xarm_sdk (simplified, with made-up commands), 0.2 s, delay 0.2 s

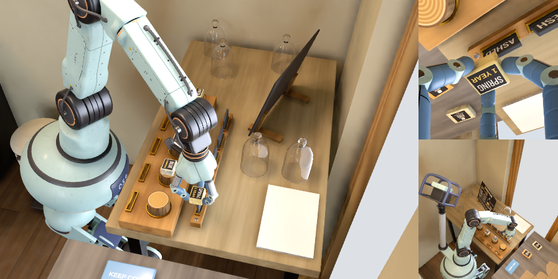R 340 -197 100, 1 1 -100, 87 49 2, 35, tips 0 -26 146, 21 12 145, -23 13 146. Base. Camera 524 -864 1013, -16 67 -72, 97 23 0
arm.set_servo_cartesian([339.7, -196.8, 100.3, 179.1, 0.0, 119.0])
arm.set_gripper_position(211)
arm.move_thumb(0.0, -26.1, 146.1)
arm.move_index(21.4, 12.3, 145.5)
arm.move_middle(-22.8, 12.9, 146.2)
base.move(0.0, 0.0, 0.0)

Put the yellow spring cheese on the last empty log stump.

arm.set_servo_cartesian([252.7, -211.3, 106.6, 179.8, -0.1, 119.6])
arm.set_gripper_position(122)
arm.move_thumb(0.0, -18.6, 143.4)
arm.move_index(14.5, 8.9, 142.8)
arm.move_middle(-13.2, 5.4, 141.6)
base.move(-0.1, 0.0, 0.0)
